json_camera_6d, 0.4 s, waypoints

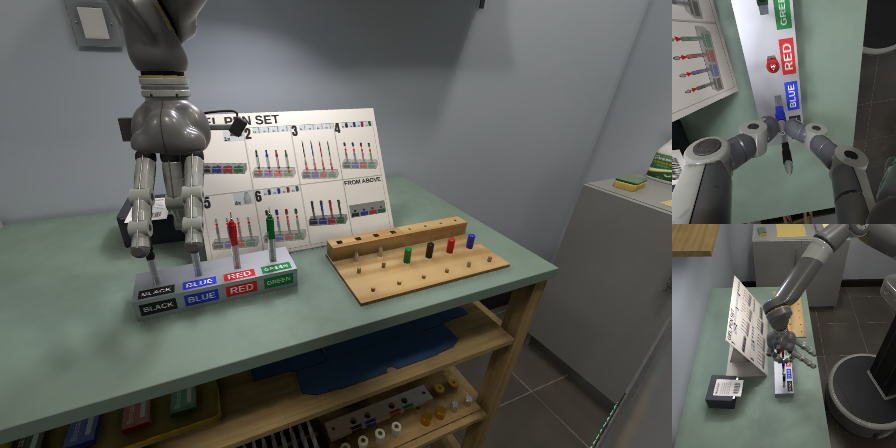R -231 -9 528, -1 92 38, 21 37 -90, 5, tips 0 -17 176, 30 125 157, 0 11 177, -30 125 157. Camera 389, 3 -89 -46
{"arm": {"position": [-0.231, -0.009, 0.528], "rotation": [0.978, -0.073, 0.193, 0.207, 0.375, -0.904], "gripper": 0.005, "thumb": [0.000, -0.017, 0.176], "index": [0.030, 0.125, 0.157], "middle": [0.000, 0.011, 0.177], "ring": [-0.030, 0.125, 0.157]}}

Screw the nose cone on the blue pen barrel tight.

{"arm": {"position": [-0.232, -0.007, 0.527], "rotation": [0.885, 0.231, -0.403, -0.460, 0.317, -0.829], "gripper": 0.000, "thumb": [0.000, -0.003, 0.170], "index": [0.030, 0.125, 0.157], "middle": [0.000, -0.007, 0.169], "ring": [-0.030, 0.125, 0.157]}}
